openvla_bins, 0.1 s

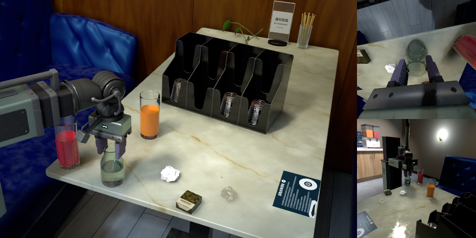R -177 80 1088, -5 86 52, -93 -22 29, 42. Base. Camera 752, 5 -86 -51

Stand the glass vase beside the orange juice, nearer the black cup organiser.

128 121 124 128 128 128 87 128 128 128
